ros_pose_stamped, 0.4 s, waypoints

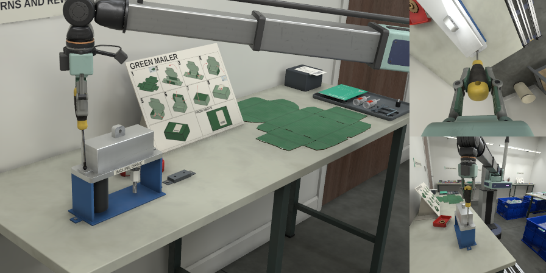R 831 -630 1074, 0 0 -100, 56 83 0, 31. Camera 1678 520 1581, -69 -62 -38, -68 73 5
pose: {position: {x: 0.8310, y: -0.6302, z: 1.0736}, orientation: {x: 0.291, y: 0.957, z: 0.002, w: 0.002}}
gripper: {position: 0.0308}

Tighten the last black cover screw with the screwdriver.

pose: {position: {x: 0.8287, y: -0.6346, z: 1.0705}, orientation: {x: 0.759, y: 0.651, z: -0.002, w: 0.001}}
gripper: {position: 0.0274}
